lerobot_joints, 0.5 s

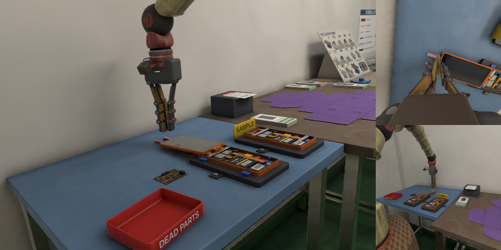R joints -37 40 13 72 0 55 84, 602 437 862, 0 0 -100, -73 -68 0, 8. Torso joints 145. Base. Camera -174 650 1088, 91 -32 -28, -35 -93 -8
{"j1.pos": -37.2, "j2.pos": 40.4, "j3.pos": 12.8, "j4.pos": 71.7, "j5.pos": 0.3, "j6.pos": 54.6, "j7.pos": 84.0, "grip.pos": 6, "t1.pos": 144.9, "forward.pos": 0.0, "left.pos": 0.0, "turn_left.pos": 0.0}

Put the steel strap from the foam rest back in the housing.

{"j1.pos": -39.2, "j2.pos": 29.5, "j3.pos": 17.9, "j4.pos": 84.8, "j5.pos": 0.2, "j6.pos": 47.6, "j7.pos": 43.6, "grip.pos": 4, "t1.pos": 144.9, "forward.pos": 0.0, "left.pos": 0.1, "turn_left.pos": 0.0}
